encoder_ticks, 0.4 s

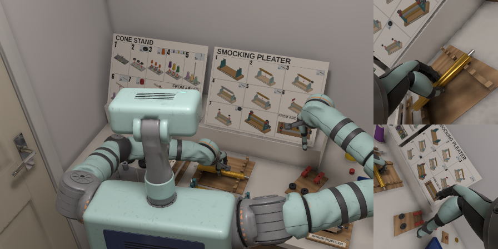R joints 54 87 -34 117 99 -80 60, 491 -311 1066, 0 0 -100, 98 18 0, 81, tips 13 -10 103, 18 89 104, 3 90 105. L joints 75 22 -81 81 57 -77 100, 540 -37 831, 0 0 -100, -99 17 0, 15, tips 13 -27 104, 20 -55 105, 5 -55 105. Torso joints 256. Base. Camera -598 -271 1998, 75 23 -63, 22 -97 -9
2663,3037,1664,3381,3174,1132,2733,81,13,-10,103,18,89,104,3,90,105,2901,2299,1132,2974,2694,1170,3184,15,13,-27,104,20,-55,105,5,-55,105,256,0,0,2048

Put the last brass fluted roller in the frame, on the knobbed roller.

2662,3039,1665,3383,3175,1133,2733,81,13,-10,103,18,89,104,3,90,105,2965,2330,1161,3016,2827,1105,3173,0,15,-46,96,18,-45,102,5,-44,101,256,0,0,2048
